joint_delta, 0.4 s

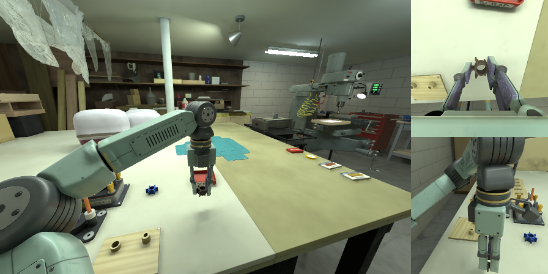R joints -35 119 65 98 56 108 -63, 612 -168 80, 0 0 -100, -20 -98 0, 32. Torso joints 594. Base. Camera 243 -35 371, 89 -36 -28, -37 -93 0

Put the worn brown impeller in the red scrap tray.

R525500523458518504525493 B500500500
